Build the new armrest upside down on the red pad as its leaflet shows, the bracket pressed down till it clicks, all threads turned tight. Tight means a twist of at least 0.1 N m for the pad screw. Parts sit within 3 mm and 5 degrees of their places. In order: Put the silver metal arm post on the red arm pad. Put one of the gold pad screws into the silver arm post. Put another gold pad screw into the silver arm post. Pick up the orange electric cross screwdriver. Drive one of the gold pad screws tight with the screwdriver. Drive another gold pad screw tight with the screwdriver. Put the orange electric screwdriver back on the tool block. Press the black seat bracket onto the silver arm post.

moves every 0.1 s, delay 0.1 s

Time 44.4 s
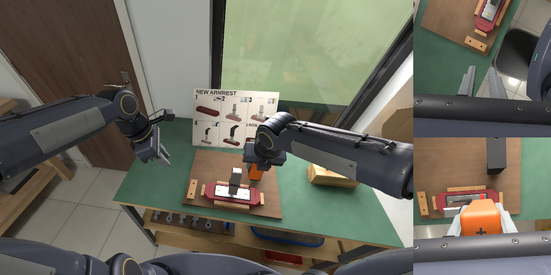C546 R540629339504596527599500487042e574540262 L467616336531595506519500402020e419541263

R499504499
hold
hold
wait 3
R501498498
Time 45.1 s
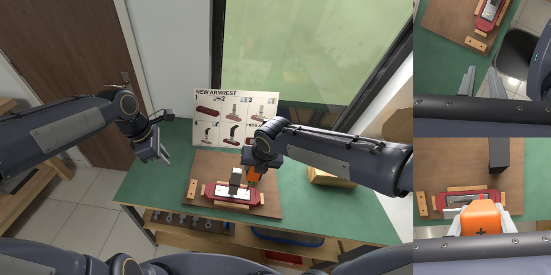C546 R539631340504596527599500487042e573540263 L467616336531595506519500402020e419541263

hold
R501499498
hold
hold
R500499499
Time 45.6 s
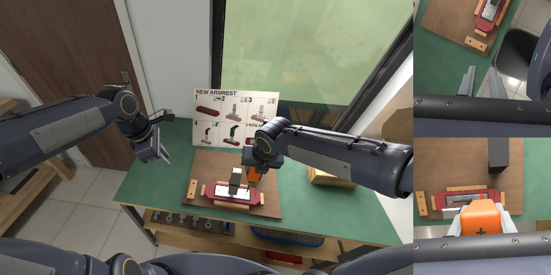C546 R539631339504596527599500487042e573540263 L467616336531595506519500402020e419541263

R500503499
R500507499
R500508499
R500507499
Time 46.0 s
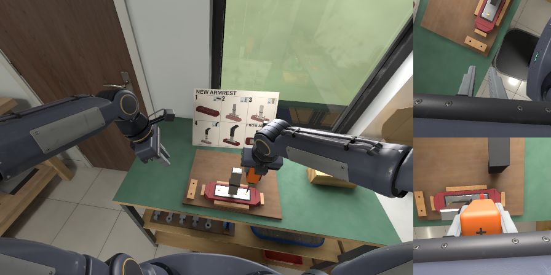C546 R539633339503596527599500487042e573540264 L467616336531595506519500402020e419541263

R500506499
R500507499
R501506499
R501505499
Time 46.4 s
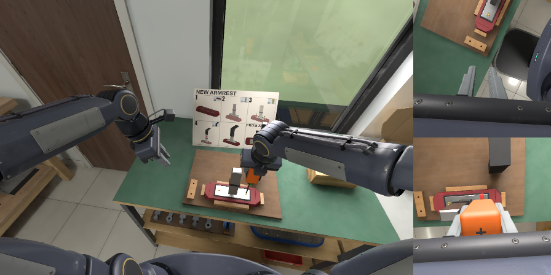C545 R539634340504596527599500487042e573540265 L467616337531595507519500402020e419541263

hold
hold
hold
R500505499
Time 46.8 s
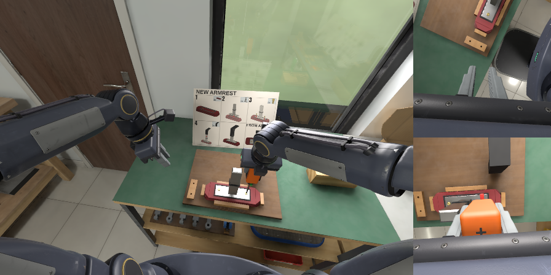C545 R539634340504596527599500487042e573540265 L467616337531595506519500402020e419541263

hold
hold
hold
R501505499
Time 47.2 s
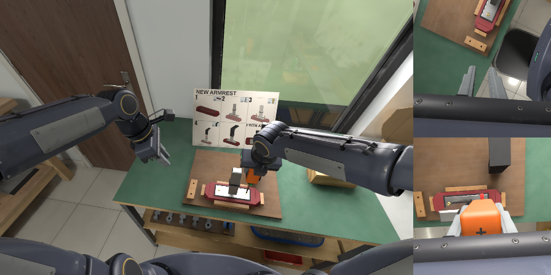C546 R539634340504596527599500487042e573540265 L467616337531595506519500402020e419541263

hold
hold
R501505499
hold
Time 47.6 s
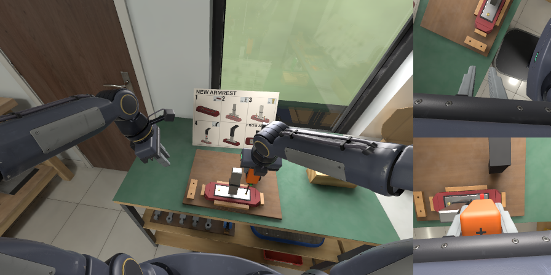C546 R539634340503596527599500487042e573540265 L467616337531595506519500402020e419541263

hold
R500505499
hold
hold
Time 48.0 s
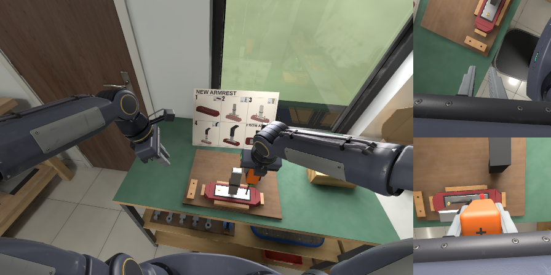C545 R539634340504596527599500487042e572540266 L467616337531595506519500402020e419541263

hold
R500505499
R500505499
hold
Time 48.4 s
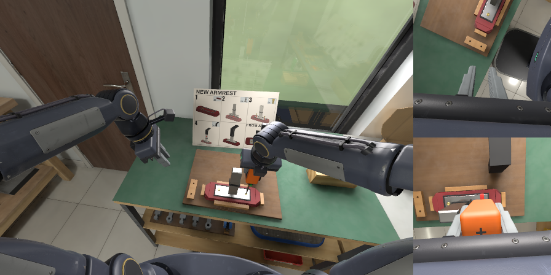C545 R539635340504596527599500487042e572540266 L467616337531595506519500402020e419541263

R501505499
hold
hold
hold
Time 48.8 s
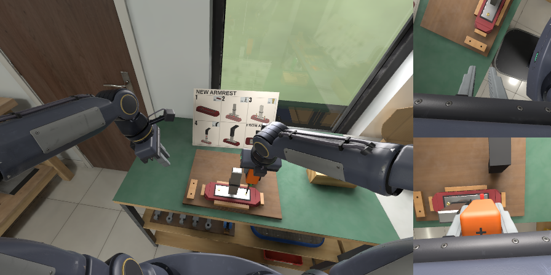C545 R539635340504596527599500487042e572540266 L467616337531595506519500402020e419541263

R501505499
hold
hold
hold
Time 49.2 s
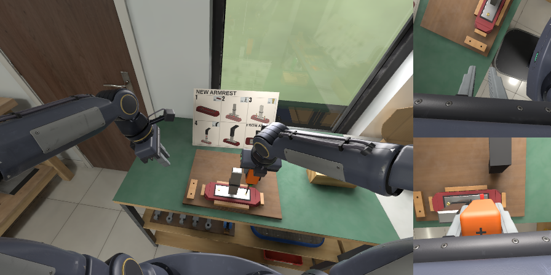C545 R539635340503596527599500487042e572540266 L467616337531595506519500402020e419541263

R500505499
hold
hold
R501505499501502500500
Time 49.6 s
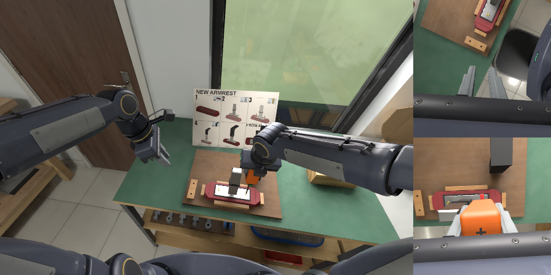C545 R539635340503596527599500489042e572540266 L467616337531595506519500402020e419541263

R501505499501499500500
R501505499500495500500
hold
R501505499500498500500
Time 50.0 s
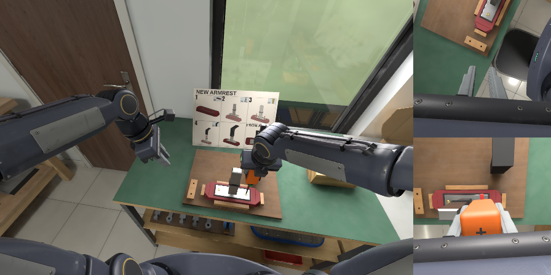C545 R539635340502596527600500493042e573540266 L467616337531595506519500402020e419541263

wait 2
R501500499500499500500
R501494499500498500500
R500486499
R500479496
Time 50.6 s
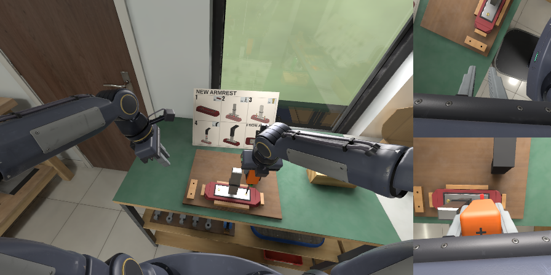C546 R539635339501596527600500495042e573540264 L467616336531595506519500402020e419541263

R499480488
R498486480
R494493473
R488496471500501500500 L500500499
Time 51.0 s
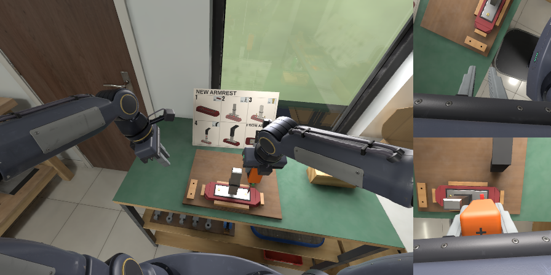C546 R539628335501596527600500495042e575540258 L467616336531595506519500402020e419541263

R475497477500502500500
R461498488500503500500
R451499500500504500500
R447500508500504500500
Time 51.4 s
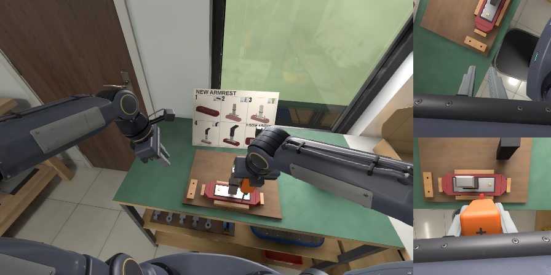C545 R529627327502596528600500493042e575539257 L467616337530595506519500402020e419541263

R456500515500503500500
R470500521500503501500
R488501528
R501502531
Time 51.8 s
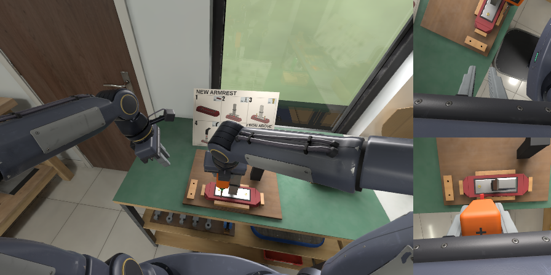C546 R511627333504596527599499487042e564539271 L467616336531595506519500402020e419541263

R505505524
R504507514
R502506505
R501503501
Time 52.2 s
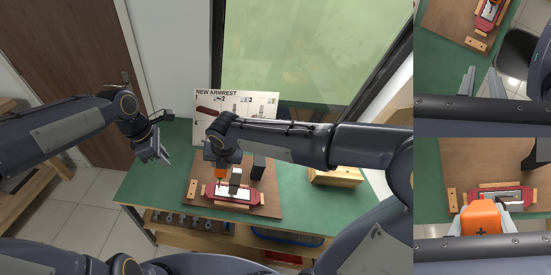C546 R511630343503596527599500487042e561540278 L467616336531595506519500402020e419541262

hold
hold
hold
R501500499
R501504499
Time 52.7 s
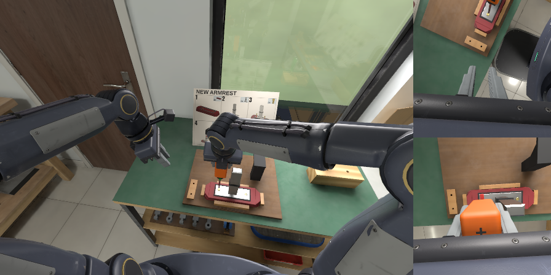C546 R512631344503596527599500487042e560541278 L467616336531595506519500402020e419541262

R502507499
R501507499
R500505499
R501506498
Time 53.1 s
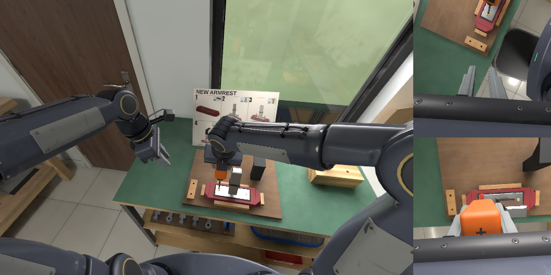C546 R512634344503596527599501487042e560541279 L467616336531595506519500402020e419541263

hold
R501506499
hold
R501505499
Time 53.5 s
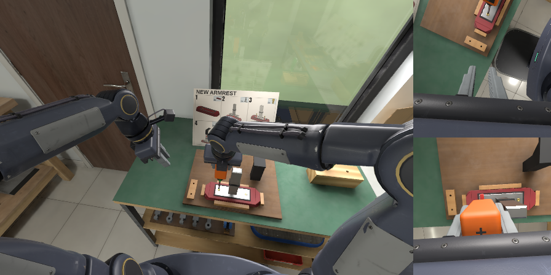C545 R512634344503596528599500487042e560541280 L467616337531595506519500402020e419541263

hold
hold
hold
hold
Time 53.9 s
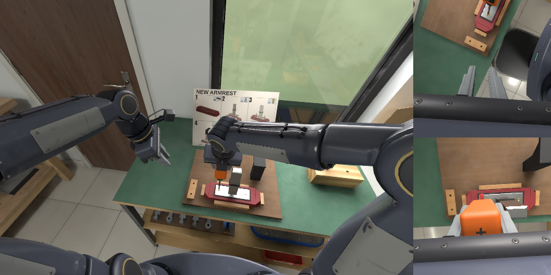C546 R512634344503596527599500487042e560541280 L467616337531595506519500402020e419541263

R501505498
hold
R501505499
R501505499
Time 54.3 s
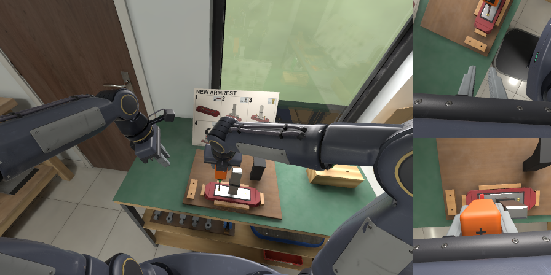C546 R512634344503596528599500487042e560541280 L467616337531595506519500402020e419541263

hold
hold
R501505498
hold
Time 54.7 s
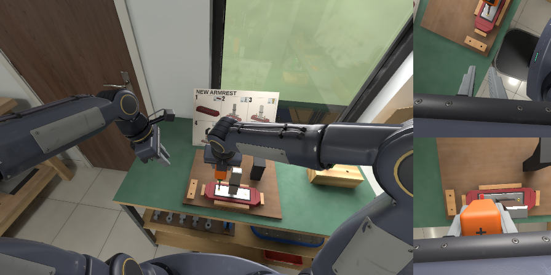C546 R512634344503596528599500487042e560541280 L467616337531595506519500402020e419541263

R501505499
R501505499
hold
hold
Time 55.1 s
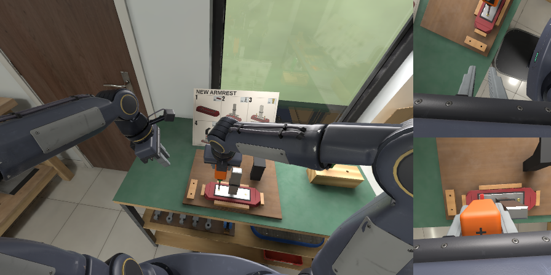C546 R512635344503596528599500487042e560541280 L467616337531595506519500402020e419541263

R501505498
hold
R501505499
R501505499
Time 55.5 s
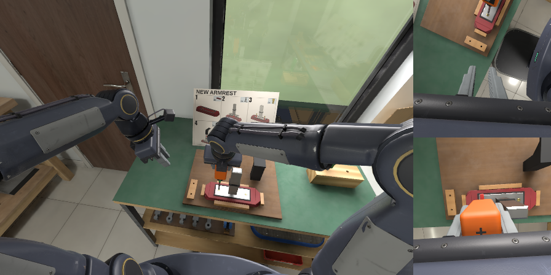C546 R512635344503596528599500487042e560541280 L467616337531595506519500402020e419541263

hold
R501505498
hold
R501505499
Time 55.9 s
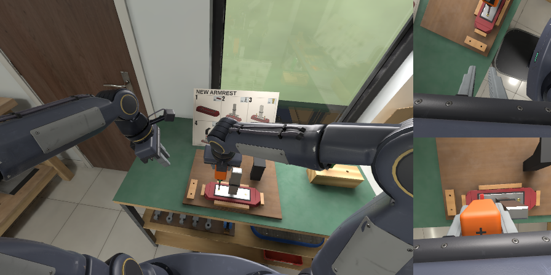C546 R512635344503596528599500487042e560541280 L467616337531595506519500402020e419541263

R501505499
hold
R501505498
hold
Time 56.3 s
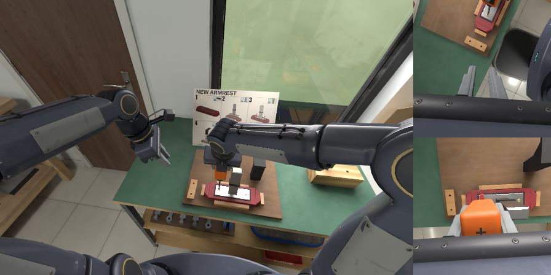C546 R512635344503596528599500488042e559541280 L467616337531595506519500402020e419541263

hold
hold
R502506499500500500500
R502505499500497500500
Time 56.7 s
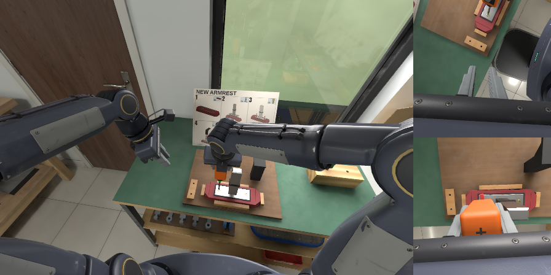C546 R512635344503596528599500489042e560541280 L467616337531595506519500402020e419541263

R501505499500495500500
hold
hold
hold
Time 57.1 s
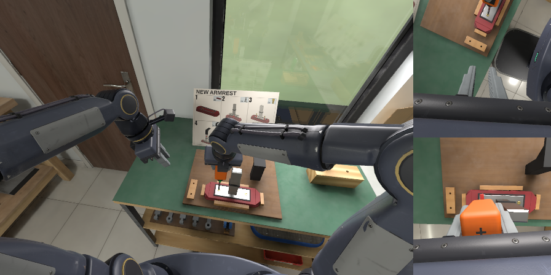C546 R512635344501596528600500494042e560541280 L467616337531595506519500402020e419541263

R501501499500499500500
R501495499
R501486498500499500500
R501478497
R499475491
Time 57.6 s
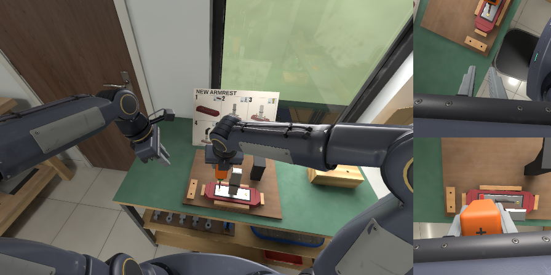C546 R512632343501596528600500495042e561541279 L467616336531595506519500402020e419541262

R497478483
R496484472
R500491466
R512494467
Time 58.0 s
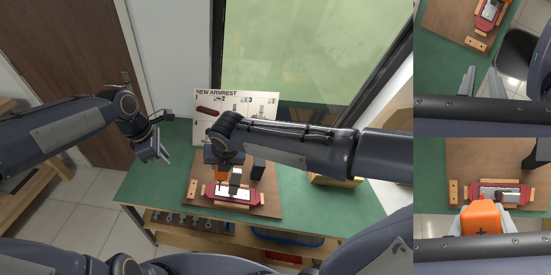C546 R511625336501596528600500495042e564539272 L467616336531595506519500402020e419541262

R527496473
R544496481
R555496488
R558496494
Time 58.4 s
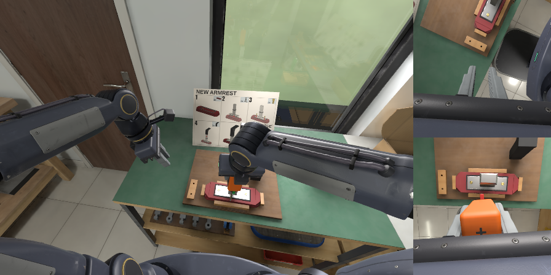C546 R523623326501596528600501495042e573539260 L467616336531595506519500402020e419541263

R559497497
R558497502
R559496506
R558495511
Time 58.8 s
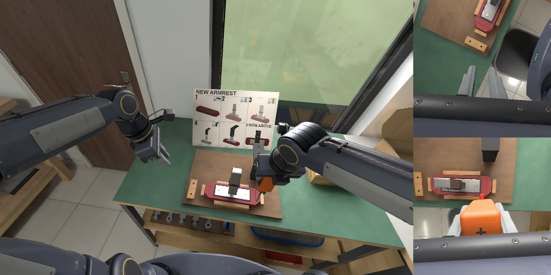C546 R548622326501596528600501495042e581542245 L467616337531595506519500402020e419541263

R558495514500501499500
R556495516
R556495516500502499500
R557495516
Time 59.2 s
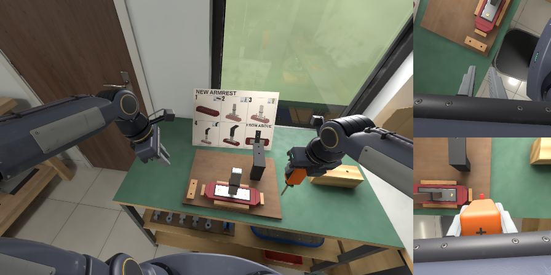C546 R571621332501596527600500495042e581542241 L467616337531595506519500402020e419541263

R556496516500502500500
R558496516500502500500
R556495516500502499500
R557495516501502499500
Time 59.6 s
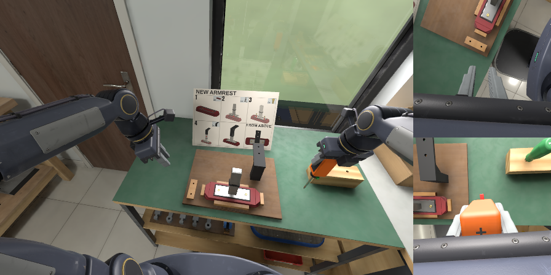C546 R595620339502596527600501492042e579541248 L467616336531595506519500402020e419541263

R556495516501502499500
R555496516500502500500
R555496517500502500500
R556497519
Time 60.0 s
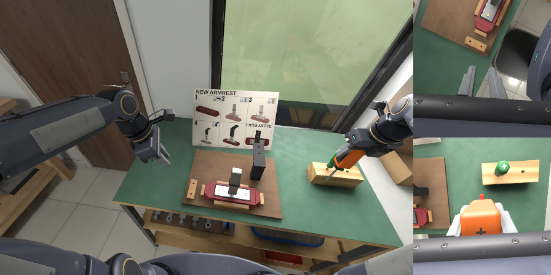C546 R618618346502596527599501489042e579541261 L467616336531595507519501402020e419541263

R555498521501502499500
R553499524
R550501526500501499500
R541504523
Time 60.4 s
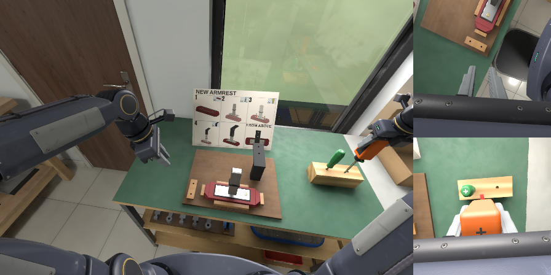C546 R641618355503596527599501488042e585549280 L467616336531595507519501402020e419541262

R531508518
R518511511
R507513505
R501509501
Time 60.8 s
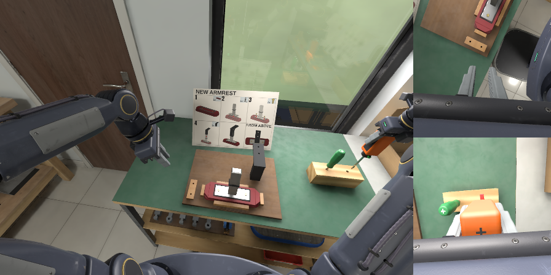C546 R652623362503596527599500487042e593560292 L467616336530595506519500402020e419541262

R499503499
R499499499
hold
hold
hold
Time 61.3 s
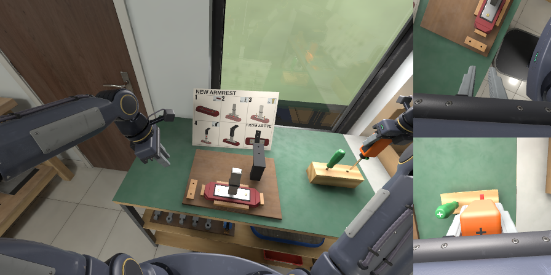C546 R652626362503596527599500487042e594561292 L467616336530595506519500402020e419541262

hold
hold
R498497498
hold
hold
R499498499
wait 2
R498500499
R497503499
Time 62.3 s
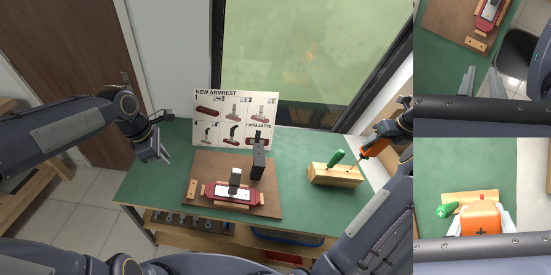C546 R652625362504596527599500487042e594561292 L467616336530595506519500402020e419541262

R497508499
R498512499
R499516499
R500517499
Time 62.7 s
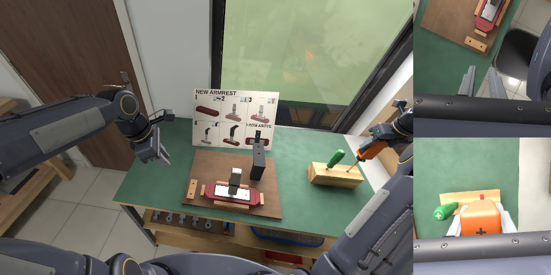C546 R651630362503596527599500487042e594561292 L467616336530595506519500402020e419541262

R499517499
R499516499
R499517499
R499517499
